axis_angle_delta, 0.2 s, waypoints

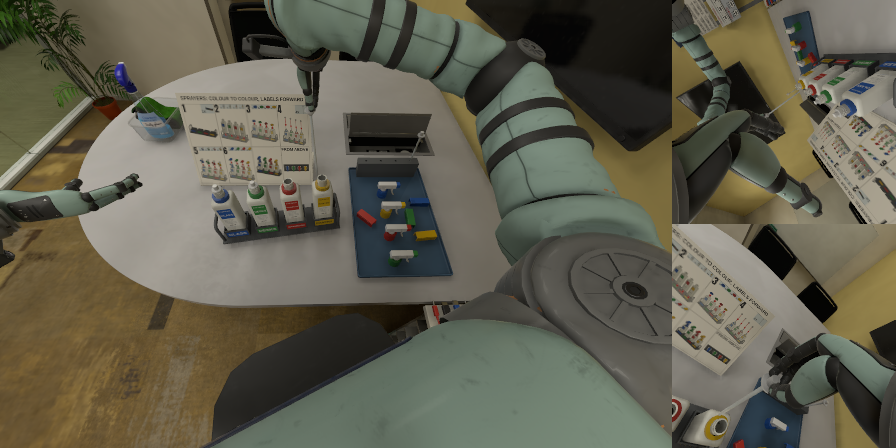R 554 -179 387, 0 1 -100, 87 -50 -1, 2, tips 11 31 104, 21 47 106, 5 43 103. L 516 224 341, 87 -35 -34, 37 93 0, 81, tips 13 10 103, 18 -89 104, 3 -90 105. Base. Head -24 53. Camera 104 -29 649, 49 -24 -84, -40 -92 4

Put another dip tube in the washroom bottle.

right position: -0.9 5.4 1.2; rotation: 0.25 0.97 -0.02 0.5; gripper: 0.0; thumb: 0.3 0.7 -0.2; index: -0.3 -0.8 -0.3; middle: 0.0 0.1 0.0
left position: 0.0 0.0 0.0; rotation: -0.29 -0.89 -0.35 0.1; thumb: 0.0 0.0 0.0
base: 0.0 0.0 0.0
